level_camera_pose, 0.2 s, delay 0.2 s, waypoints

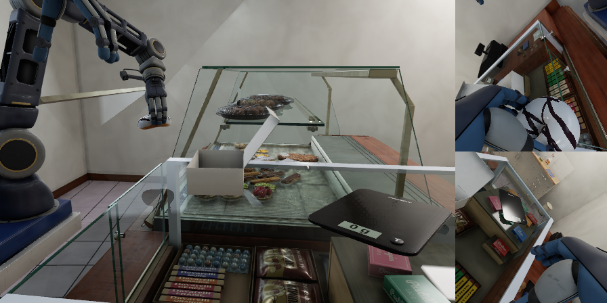R -199 -25 446, 0 100 0, 99 0 -12, 81, tips 13 -10 103, 18 89 104, 3 90 105, -11 90 102. L -212 126 942, 0 100 0, -34 0 94, 67, tips 13 4 105, 17 -74 106, 3 -77 105, -10 -72 102. Camera 492, 0 23 97, 100 0 0
R450494362500600500599500488081t500500500i500500500m500500500r500500500 L447531485500600500466500594067t500500500i500500500m500500500r500500500

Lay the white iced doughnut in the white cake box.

L460531464500600500481500598065t500499500i500501500
